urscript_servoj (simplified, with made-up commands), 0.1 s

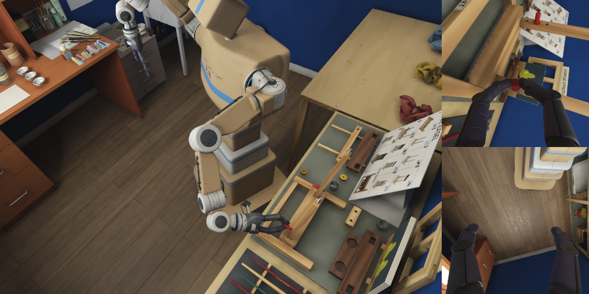R joints 155 25 -122 108 -74 52 74, 337 -232 332, 0 0 -100, 0 100 0, 126, tips 0 -74 146, 0 74 147. L joints 93 3 132 76 -9 69 126, 205 617 127, -84 41 -34, -37 1 93, 8, tips 0 12 146, 0 -12 146. Torso joints 434. Base. Camera 547 893 1100, -27 -56 -79, -86 51 -6
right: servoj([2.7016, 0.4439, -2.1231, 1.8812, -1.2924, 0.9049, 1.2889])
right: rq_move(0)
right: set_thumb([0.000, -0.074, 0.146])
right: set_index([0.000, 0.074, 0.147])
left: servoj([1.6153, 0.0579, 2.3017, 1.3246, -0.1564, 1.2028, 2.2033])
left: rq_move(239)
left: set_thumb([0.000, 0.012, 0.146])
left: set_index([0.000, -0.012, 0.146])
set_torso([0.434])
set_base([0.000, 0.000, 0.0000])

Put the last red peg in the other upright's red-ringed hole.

left: servoj([1.6108, 0.0691, 2.2972, 1.3215, -0.1547, 1.1941, 2.1988])
left: rq_move(255)
left: set_thumb([0.000, -0.004, 0.139])
left: set_index([0.000, 0.010, 0.136])
set_base([0.000, 0.000, -0.0001])
